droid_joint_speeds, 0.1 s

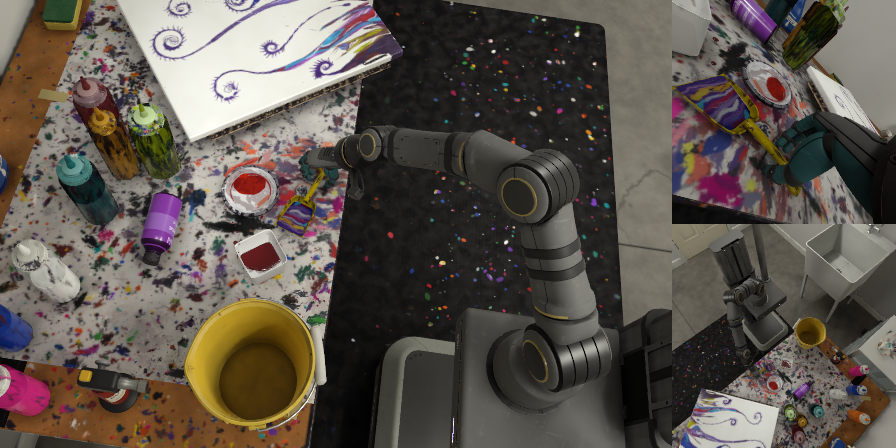R joints 64 45 24 91 15 16 -48, 478 -339 12, 0 2 -100, 96 -29 0, 28, tips 13 19 104, 17 59 105, 4 60 105. Torso joints 494. Camera 433 257 1116, 0 -41 -91, -99 -13 6

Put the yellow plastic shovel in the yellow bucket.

[0.01, 0.00, 0.01, 0.00, 0.00, 0.00, -0.01, 0.65, 0.000, 0.000, 0.000, 0.000, 0.000, 0.000, 0.000, 0.000, 0.000, 0.000]
